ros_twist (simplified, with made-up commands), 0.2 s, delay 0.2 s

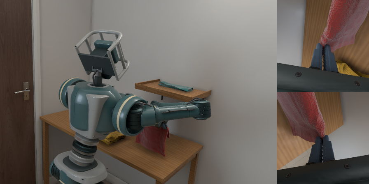R 471 -129 212, 67 2 -74, 74 1 67, 4. L 475 71 208, 68 2 -73, -73 0 -68, 5. Base. Camera -679 -835 754, 75 62 -24, 65 -76 8

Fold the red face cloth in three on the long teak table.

right_twist: {linear: {x: 0.066, y: 0.005, z: 0.003}, angular: {x: 0.00, y: -0.10, z: 0.05}}
right_gripper: {position: 0.000}
left_twist: {linear: {x: 0.061, y: 0.000, z: -0.002}, angular: {x: 0.01, y: -0.12, z: 0.04}}
left_gripper: {position: 0.004}
cmd_vel: {linear: {x: 0.000, y: 0.000}, angular: {z: 0.00}}
